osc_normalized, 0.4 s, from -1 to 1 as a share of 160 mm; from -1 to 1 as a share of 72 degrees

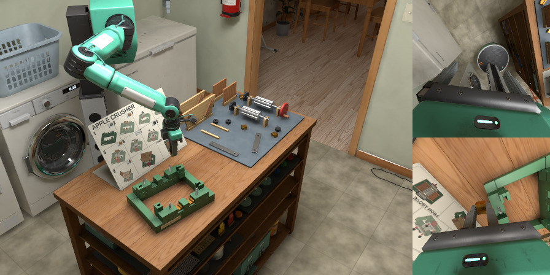R 225 -690 131, 0 1 -100, 21 -98 0, 23. L 352 278 429, -1 0 -100, 0 -100 0, 110. Base. Camera 69 -2018 1138, 18 80 -58, 98 -22 0

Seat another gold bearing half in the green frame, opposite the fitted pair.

[-0.281, -0.345, 0.013, 0.000, -0.001, 0.155, 0.79, 0.000, 0.000, 0.000, 0.000, 0.000, 0.000, -1.00, 0.000, 0.000, 0.000]
